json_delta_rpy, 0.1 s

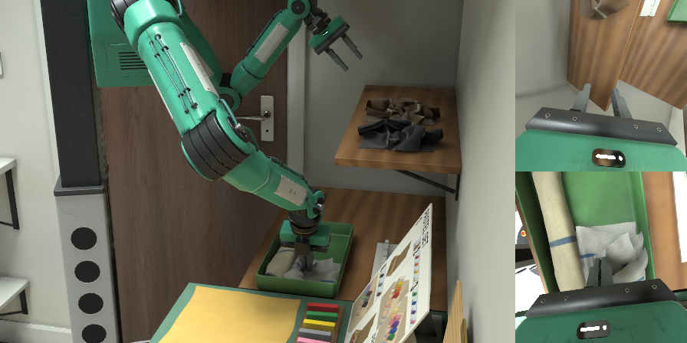R 423 -290 828, 12 29 -95, 91 -41 -1, 3. L 626 119 1234, 63 -24 -74, -70 23 -68, 40. Base. Camera 113 -1744 1629, 12 93 -35, 99 -13 -1

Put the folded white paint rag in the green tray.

{"right": {"position": {"x": -0.3, "y": 1.9, "z": 4.4}, "rotation": {"roll": -0.6, "pitch": -0.4, "yaw": -0.5}, "grip": 0.03}}
